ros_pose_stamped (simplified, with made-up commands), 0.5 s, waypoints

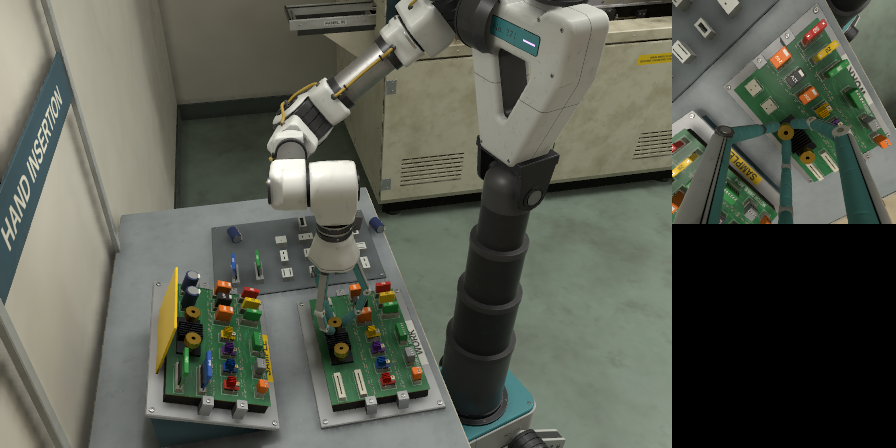R 416 46 65, 2 1 -100, -11 99 1, 20, tips 0 -13 200, 16 8 201, -14 12 201. Base. Camera 757 748 892, -35 -71 -61, -89 45 -1
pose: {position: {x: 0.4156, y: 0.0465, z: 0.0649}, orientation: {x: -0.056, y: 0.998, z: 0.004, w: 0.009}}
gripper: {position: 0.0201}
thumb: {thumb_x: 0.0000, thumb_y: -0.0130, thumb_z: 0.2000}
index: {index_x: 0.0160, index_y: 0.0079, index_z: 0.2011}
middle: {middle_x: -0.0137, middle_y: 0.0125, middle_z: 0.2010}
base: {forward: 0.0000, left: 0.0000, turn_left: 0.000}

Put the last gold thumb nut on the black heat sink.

pose: {position: {x: 0.4138, y: 0.0474, z: 0.0689}, orientation: {x: -0.058, y: 0.998, z: 0.004, w: 0.008}}
gripper: {position: 0.0050}
thumb: {thumb_x: 0.0000, thumb_y: -0.0041, thumb_z: 0.1973}
index: {index_x: 0.0103, index_y: 0.0038, index_z: 0.1987}
middle: {middle_x: -0.0049, middle_y: 0.0042, middle_z: 0.1978}
base: {forward: -0.0003, left: 0.0004, turn_left: 0.000}
